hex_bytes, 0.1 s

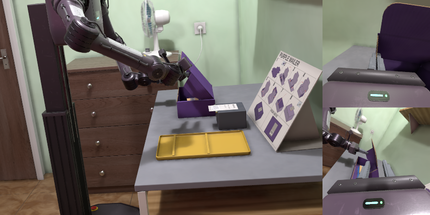R 58 330 1669, 26 6 97, 81 -56 -18, 37. L 87 427 1947, 100 0 0, 0 -4 -100, 2. Base. Camera 567, -3 29 96, 100 9 0

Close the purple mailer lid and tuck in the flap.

80E82A8128828527C4A33800800800800800800FFF800800800
